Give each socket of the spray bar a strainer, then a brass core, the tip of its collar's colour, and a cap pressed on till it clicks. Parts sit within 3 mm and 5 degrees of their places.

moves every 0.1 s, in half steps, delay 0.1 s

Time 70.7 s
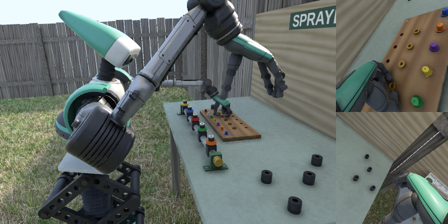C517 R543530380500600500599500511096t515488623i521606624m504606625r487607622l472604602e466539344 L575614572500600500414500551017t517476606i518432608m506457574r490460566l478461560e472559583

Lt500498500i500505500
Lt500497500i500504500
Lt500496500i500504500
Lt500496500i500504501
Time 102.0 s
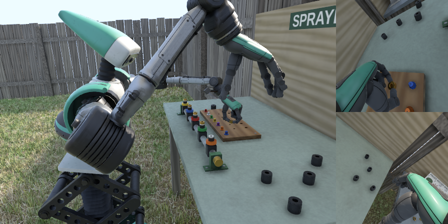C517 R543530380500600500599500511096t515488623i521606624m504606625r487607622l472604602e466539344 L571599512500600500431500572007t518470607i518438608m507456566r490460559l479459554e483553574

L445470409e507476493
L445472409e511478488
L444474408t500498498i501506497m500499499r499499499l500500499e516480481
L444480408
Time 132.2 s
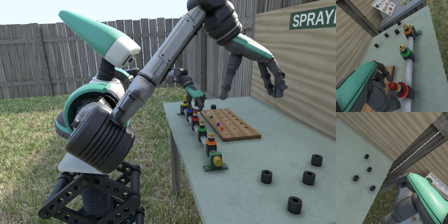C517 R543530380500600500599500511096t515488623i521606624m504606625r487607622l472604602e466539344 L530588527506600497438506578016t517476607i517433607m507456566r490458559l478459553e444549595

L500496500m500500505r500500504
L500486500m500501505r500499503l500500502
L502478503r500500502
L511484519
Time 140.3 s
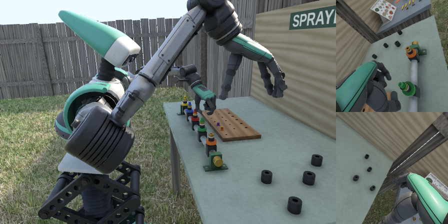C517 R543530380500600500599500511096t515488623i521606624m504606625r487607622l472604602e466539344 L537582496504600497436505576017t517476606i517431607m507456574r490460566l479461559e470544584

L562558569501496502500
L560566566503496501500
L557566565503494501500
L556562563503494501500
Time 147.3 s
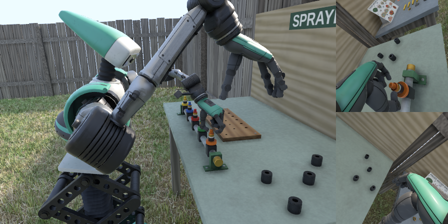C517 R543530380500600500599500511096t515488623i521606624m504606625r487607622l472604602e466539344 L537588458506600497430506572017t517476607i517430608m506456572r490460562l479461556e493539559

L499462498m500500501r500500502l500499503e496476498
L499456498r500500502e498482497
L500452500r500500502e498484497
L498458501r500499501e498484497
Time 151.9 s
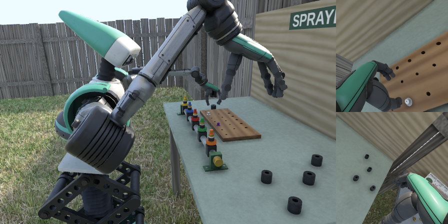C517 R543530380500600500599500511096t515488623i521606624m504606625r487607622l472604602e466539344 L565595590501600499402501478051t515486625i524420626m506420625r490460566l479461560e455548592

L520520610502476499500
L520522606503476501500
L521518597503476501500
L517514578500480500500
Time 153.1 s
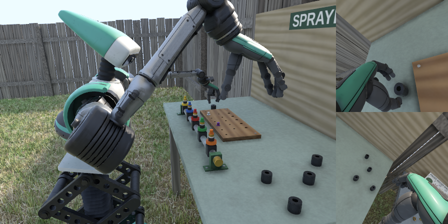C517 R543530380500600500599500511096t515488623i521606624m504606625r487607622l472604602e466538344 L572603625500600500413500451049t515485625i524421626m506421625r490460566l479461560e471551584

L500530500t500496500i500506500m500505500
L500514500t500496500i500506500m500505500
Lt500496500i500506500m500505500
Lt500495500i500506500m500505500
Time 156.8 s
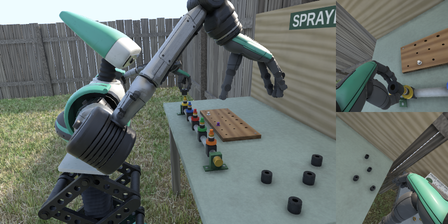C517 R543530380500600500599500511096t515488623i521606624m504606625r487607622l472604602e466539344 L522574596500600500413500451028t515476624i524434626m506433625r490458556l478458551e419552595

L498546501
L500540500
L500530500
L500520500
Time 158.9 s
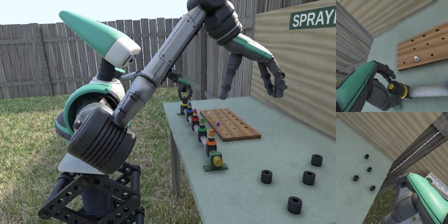C517 R543530380500600500599500511096t515488623i521606624m504606625r487607622l472604602e467539344 L522586596502600500413502451041t514481625i524425626m506426626r490460561l478460555e415554594

L494478499501500504500r500500502
L496476498501500504500r500500502l500500502
L499482498r500500502
L500490500r500500502
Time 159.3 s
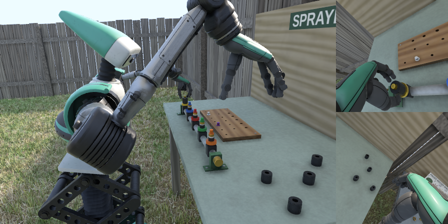C517 R543530380500600500599500511096t515488623i521606624m504606625r487607622l472604602e467539344 L521583596500600500413500451041t515481625i524425626m506426626r490460564l479461559e416554594

hold
hold
hold
Lt500493500i500508500m500506500
Lt500488500i500513500m500512500
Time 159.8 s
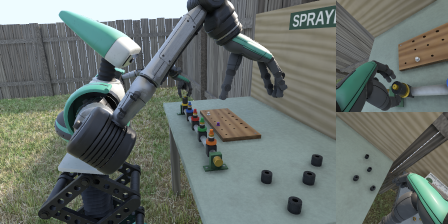C517 R543530380500600500599500511096t515488623i521606624m504606625r487607622l472604602e467539344 L521582596500600500413500451040t515481625i524426626m506426626r490460566l478461560e416554594

Li500510500m500509500
Lt501490498i499506498m500505498l500500499
Lt500499499i500503499m500503499l501500500
Lt500497499i500504499
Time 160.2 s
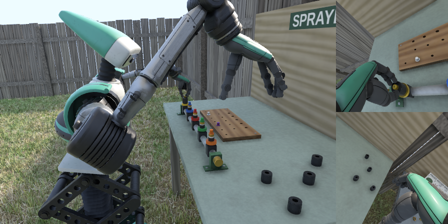C517 R543530380500600500599500511096t515488623i521606624m504606625r487607622l472604602e467539344 L521582596500600500413500451015t515468624i523438625m506437625r490460566l478461559e416554594

Lt501488496i499508498m500507498r500500498l500500498
Lt503477491i498512496m500511495r500500497l500500497
Lt500504501i500497501m500498501r500500501l500500501
Lt499505502i501497501m500499501r500500501l500500501
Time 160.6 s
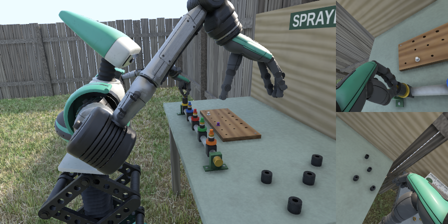C517 R543530380500600500599500511096t515488623i521606624m504606625r487607622l472604602e467539344 L521582596500600500413500451000t516457620i523446623m506442623r490460563l479461558e416554594

L500504500t499504502i500498501r500499499l500500499
L500510500t500498500m500502500r500500497
L500514500t500504502i500497501m500498501r500500502l500500501
L500518500t500506502i501496501r500500502
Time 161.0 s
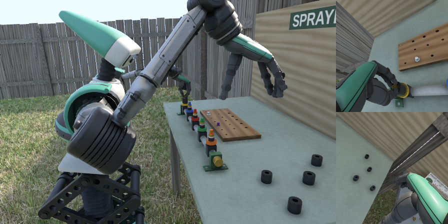C517 R543530380500600500599500511096t515488623i521606624m504606625r487607622l472604602e467539344 L521582596500600500413500451006t515463623i523442624m506441624r490460563l479461557e416554594

L498520501i501496501r500500502
L498528501t499506502i501495502m500498502r500500501
L498530501m500498502
L498534501t499507502
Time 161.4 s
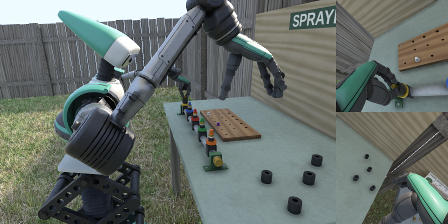C517 R543530379500600500599500511096t515488623i521606624m504606625r487607622l472604602e467539344 L521583596502600501413502451008t515464623i523441625m506440625r490460566l478461559e416554594

L499536503t499508502i501495501m501497501
Lt499509502i501494501
L499530503i502494501
L499516503t499510503m500497502
L501502502t499511503i502494502
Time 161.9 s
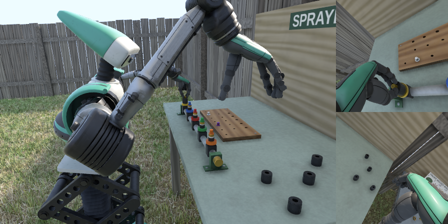C517 R542530379500600500599500511096t515488623i521606624m504606625r487607622l472604602e467539344 L521583596502600501413502451008t516463623i523441625m507439625r490460566l478461560e416554594

L501490502t498512503i501494502
L500484500t500502500
Lt500495499i499500500m501500500
L499494498500502500500t501494498i499504499m500502499
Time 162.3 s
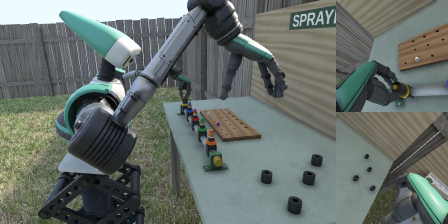C517 R543530380500600500599500511096t515488623i521606624m504606625r487607622l472604602e467539344 L521581596500600500413500451023t514474626i525435627m506437627r490460566l478461560e417553594

hold
Lt500498499
hold
Rr500497501
Ri501500500m501500500r500476499l501488505
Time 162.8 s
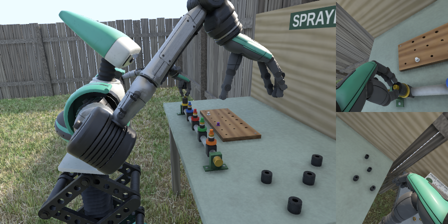C517 R543530380500600500599500511096t515488623i521606624m504606625r487607622l472604602e467539344 L521581596500600500412500452014t515467624i524439626m506439626r490460566l478461560e417553594

Ri502500500m502500500r501442481l504457504
Ri502500500r502441455l507438480
Rr503463450l506451456
Rr501490468l503479457
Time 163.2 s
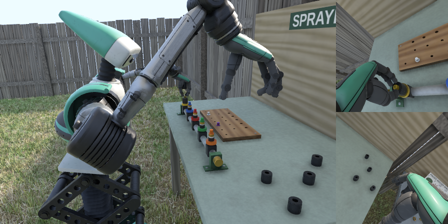C517 R543530380500600500599500511096t515488623i523605624m506606625r488550602l476559604e467539344 L521581596500600500412500452014t515467624i524439626m506439626r490460566l478461560e417553594

Rr501499489l500498479
Rl500500495
R503504501t500503501i500493501m500496500r500501496l500501496 Lt500504500i500496500m500496500
R511520502t500509501i500488501m500491500 L500496500t500508500i500492500m500492500
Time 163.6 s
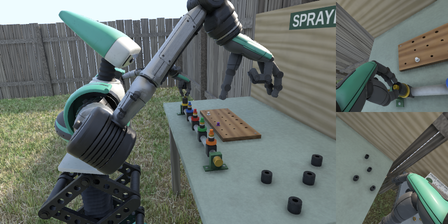C517 R543530380500600500599500511096t515488623i523606624m506606625r490540570l478538563e467539344 L521581596500600500412500452014t515467624i524439626m506439626r490460566l478461560e417553594

R521540502500502500500t500511501i501486501m500488500 L500492500
R534562503500504500500t500511500i501488500m500488500r500500499 L500482500t500505500
R544578504500504500500t500512500i500489500m500488500 L500474500
R547586504500504500500t500513500i500491500m500488500 L500470500
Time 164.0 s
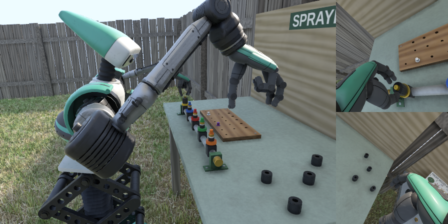C517 R547537380500600500600500510078t515499624i524590626m506594625r490540566l478539559e466541344 L521579596500600500412500452029t515475624i524431626m506431626r490460566l478461560e417553595

R547588504500506500500t500507500i500496500m501494500 L500466500
R548588506t500505500i500497500m501495500 L500454500
R548588506501504497500t500501500i500499500m500499500 L500446500
R548588506501504497500t500509499i500495499m500495499r500500499l501500499 L500452500
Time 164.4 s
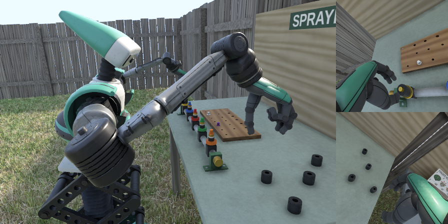C517 R557556381499600500600501506057t515510624i524582626m507583625r490540566l478539559e466544343 L521572596500600500412500452030t515476624i524431626m506431626r490460566l478461560e419552595

R547588504500504500500t500502500i500499500m500498500r500499500l501500500 L500468500
R549588505500504500500i500501500m500499500r500500501 L500484500
R549588505499506498500i500502500r500500501l500500501
R548588506
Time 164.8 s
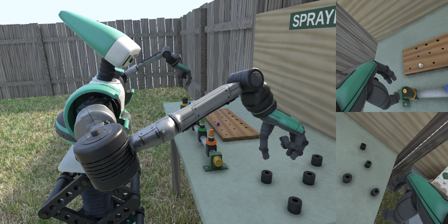C517 R567574382499600500600501504051t515514624i524580625m506580625r490540566l479539559e469547344 L521564596500600500412500452030t515476624i524431626m506431626r490460566l478461560e422550595

R547586504501504497500e527506511
R544584504502504499500
R541574503502504499500
R532560504500504500500r500500499
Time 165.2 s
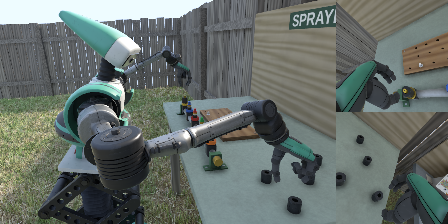C517 R576592383500600500600500501052t515513624i524580625m506581625r490540567l479539560e475549347 L521564596500600500412500452030t515476624i524431626m506431626r490460566l478461560e422551595

R522540504499504498500
R511518502
hold
hold
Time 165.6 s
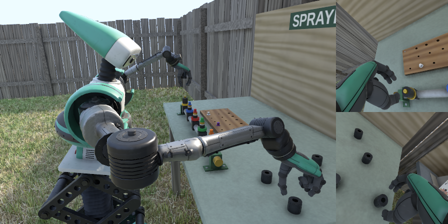C517 R581602384500600500600500498052t515513624i524580625m506581625r490540566l479539560e479551349 L521564596500600500412500452030t515476624i524431626m506431626r490460566l478461560e422551595

hold
hold
R501524504t500504500i500496500m500496500
R502546506t500505500i500495500m500495500
R502552506t500505500i500495500m500495500
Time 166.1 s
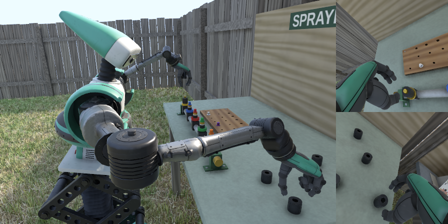C517 R581603384500600500600500498051t515514624i524580625m506580625r490540566l479539560e479551349 L521564596500600500412500452030t515476624i524431626m506431626r490460566l478461560e422551595

R502538503t500504500i500496500m500495500
R498520501t500504500i500495500m500495500
R498506501t500504500m500495500
Rt500504500i500496500m500495500
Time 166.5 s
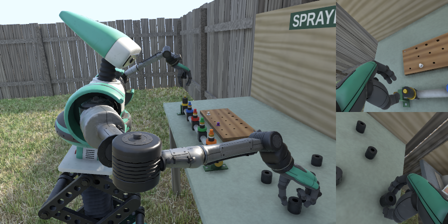C517 R582611385500600500600500498039t515519624i524573625m506573625r490540566l479539560e480553349 L521564596500600500412500452030t515476624i524431626m506431626r490460566l478461560e422551595

R500500500t500504500i500496500m500495500
Rt500504500i500496500m500495500
Rt499500500i500496500m500499500
Ri500496500m500501500
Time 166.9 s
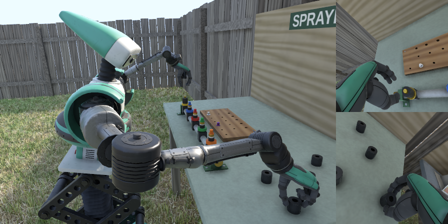C517 R581611385500600500600500498030t515523625i524568625m506568625r490540566l479539560e480553349 L521564596500600500412500452030t515476624i524431626m506431626r490460566l478461560e422551595

Rt500503499i499500500m500498499
R500498500t501509499i499499500m500496499r500500499l500500499
R500492500r500500497l500500497
R498482501t501508499i500497499l501500497
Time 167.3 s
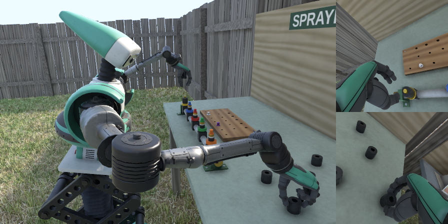C517 R581611385500600500600500498029t515523624i523567625m506567625r490540566l479539560e480553349 L521564596500600500412500452030t515476624i524431626m506431626r490460566l478461560e422551595

R494468509m500495499r500500497
R486454519r500500497l501501498
R474436540l500500498
R464426557r500500497l500500498
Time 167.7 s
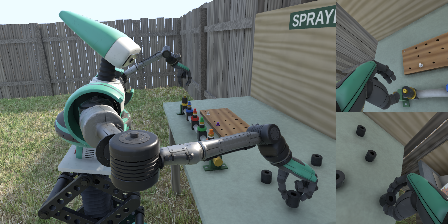C517 R580605387500600500600500498028t515524625i524567625m506567626r490540562l479540556e479552349 L521564596500600500412500452030t515476624i524431626m506431626r490460566l478461560e422551595

R457422568t500508498l500500498
R454426573t500509498i499496499m500495498r500501497l500501498
R451428577t501510498l500501498e509476506
R448430580m499494498l500501498
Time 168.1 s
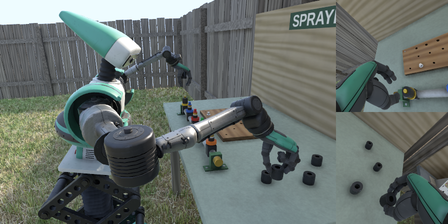C517 R572590400501600500600499498028t515524625i524567625m507567626r490540559l479540554e479549349 L521564596500600500412500452030t515476624i524431626m506431626r490460566l478461560e422551595

R448434582r500501499
R446440584t500510498l500501499
R445442586
R444446587r499501499
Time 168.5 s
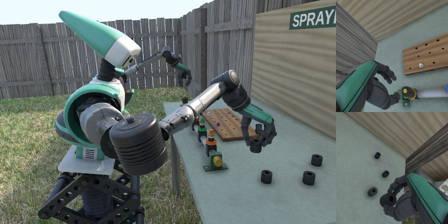C517 R562577416501600500600499498028t516524625i523567625m506567626r490541557l478541552e483544351 L521564596500600500412500452030t515476624i524431626m506431626r490460566l478461560e422551595

R443452590
R443460593e542462544
R441472594
R439486595
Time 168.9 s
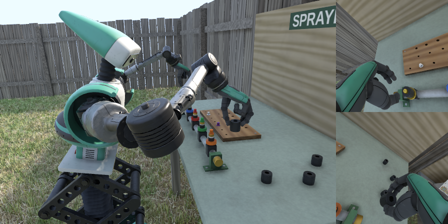C517 R550567435501600500600499498028t515524625i523567625m506567626r490542556l478542551e491538359 L521564596500600500412500452030t515476624i524431626m506431626r490460566l478461560e422550595

R443512590
R451532580501498502500
R465544555
R478542532
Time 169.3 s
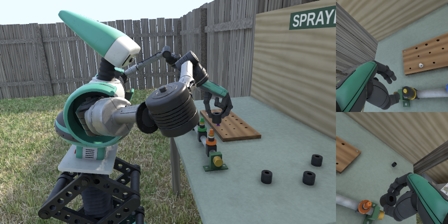C517 R539568453500600500600500498028t515524625i523567625m506567626r490542556l478542551e500534370 L521565596500600500412500452030t515476624i524431626m506431626r490460566l478461560e422550595

R490526514
hold
hold
hold
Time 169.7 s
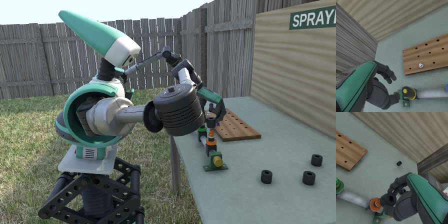C517 R536574458500600500600500499028t515524625i523567625m506567626r490542556l478542551e502535373 L521564596500600500412500452030t515476624i524431626m506431626r490460566l478461560e422550595

hold
R499518503496500498500
R499538506493500497500
R501550504t499510498i500496499r500501499
R501548502
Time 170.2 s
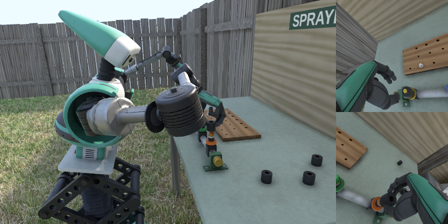C517 R536579458501600497600499499028t515524625i523567625m506567626r490542556l478542551e503536374 L521564596500600500412500452030t515476624i524431626m506431626r490460566l478461560e422550595

R500540500499500498500
R499530498
R500520500
R500512500
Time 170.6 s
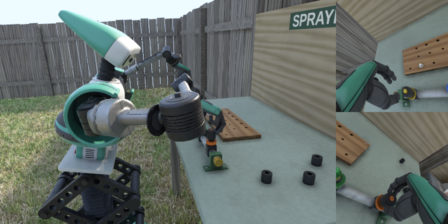C517 R536587458502600496600498499028t514524624i524567625m506567626r490543556l478542551e504540374 L521564596500600500412500452030t515476624i524431626m506431626r490460566l478461560e422550595

R500506500
hold
hold
hold
Rt500505499i500498500m500497499
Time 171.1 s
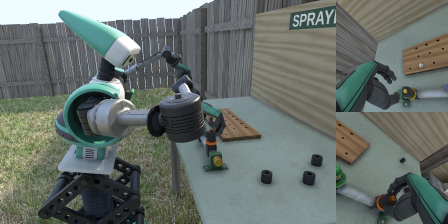C517 R536588458502600496600498499028t514524624i524567625m506567626r490543556l478542551e504540374 L521564596500600500412500452030t515476624i524431626m506431626r490460566l478461560e422550595

Rt500499500i500499500m500499500
Ri500501500m500501500
Rt500499500i500502500m500502500
Rt500499500i500503500m500503500
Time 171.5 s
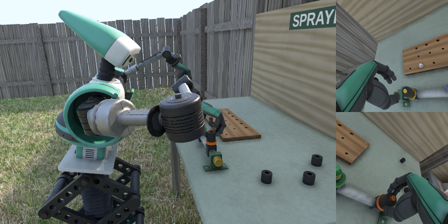C517 R536588458502600496600498499031t514522625i524568625m506568626r490543556l478542551e504540374 L521564596500600500412500452030t515476624i524431626m506431626r490460566l478461560e422550595

Rt500497500i500503500m500503500
Rt500496500i500504500m500505500r500499504l501498502
Rt501498500l500499503
Ri500503500r500497504l501498506
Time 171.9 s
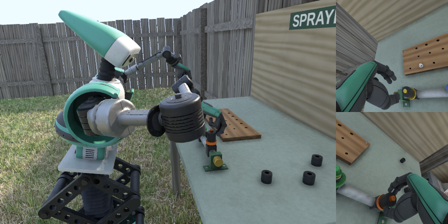C517 R536588458502600496600498499038t514519625i524572625m506573626r490542558l478541552e504540374 L521564596500600500412500452030t515476624i524431626m506431626r490460566l478461560e422550595

Rr500499505
R497492499503500501500r500499505l500500503
R494480499507500503500r500500504l500500502e492486491
R493474497l500500502e492484491
